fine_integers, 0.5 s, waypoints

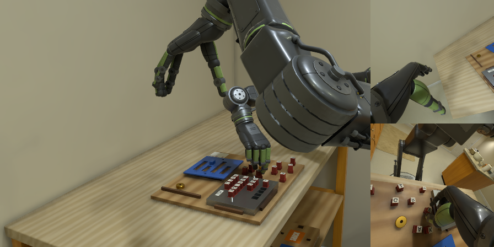R 417 -157 49, 0 0 -100, -75 66 0, 11, tips 15 28 124, 16 65 125, 6 44 74, -10 40 66, -21 39 59. L 443 254 369, 0 0 -100, -100 0 0, 96, tips 15 12 123, 21 -106 124, 4 -106 125, -13 -107 122, -28 -104 102. Base. Camera 147 936 515, 40 -87 -27, -91 -41 -5
41702,-15705,4899,-12949,28617,37,1105,1487,2828,12406,1556,6494,12532,616,4373,7411,-1001,4050,6586,-2133,3888,5932,44252,25354,36916,22208,-22201,-30,9600,1503,1198,12309,2111,-10565,12424,397,-10618,12530,-1256,-10691,12154,-2816,-10437,10222,0,0,0

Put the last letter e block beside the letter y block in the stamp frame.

41678,-15709,3968,-12951,28610,46,41,1498,3555,12410,1565,5684,12543,606,4370,7418,-1004,4055,6604,-2101,3901,5859,44285,25320,36914,22215,-22210,-24,9600,1502,1196,12309,2112,-10563,12425,397,-10617,12531,-1257,-10692,12153,-2816,-10436,10223,2,-4,0
